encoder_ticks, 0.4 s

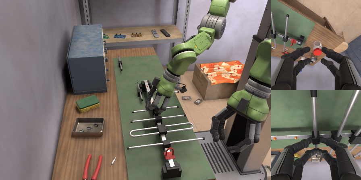R joints -48 20 4 71 134 94 111, 500 154 86, 42 1 -91, 0 100 1, 13, tips 18 -14 145, 18 15 144, -18 6 145, -18 -3 145. L joints 50 -28 44 104 149 118 32, 360 466 209, 37 20 -91, -48 88 0, 30, tips 19 23 147, 18 -23 146, -18 -22 146, -18 22 146. Torso joints 792. Base. Camera 660 844 683, -11 -80 -58, -99 14 -1
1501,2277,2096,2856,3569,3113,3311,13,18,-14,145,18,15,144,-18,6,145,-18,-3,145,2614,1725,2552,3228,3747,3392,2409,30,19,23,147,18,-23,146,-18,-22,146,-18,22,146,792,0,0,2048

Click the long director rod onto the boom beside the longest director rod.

1502,2278,2094,2852,3571,3108,3313,17,18,-15,145,18,16,145,-18,8,145,-18,-5,145,2614,1726,2551,3228,3747,3391,2409,30,19,23,147,18,-23,146,-18,-23,146,-18,23,146,792,0,0,2048
